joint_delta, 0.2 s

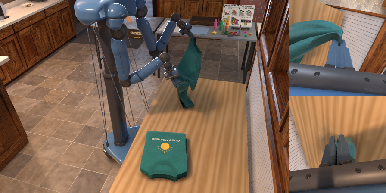R joints -19 -4 131 -10 -105 -84, 444 -131 1099, 41 -4 -91, -90 -16 -39, 7. L joints 29 11 142 11 -111 -102, 472 389 1256, 65 17 -74, 73 10 67, 3. Torso joints 841. Base. Camera 686 -1541 2034, -27 77 -58, 95 30 -4

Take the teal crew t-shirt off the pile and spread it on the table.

R547497551504497462498 L497506496513511504497 B500500500
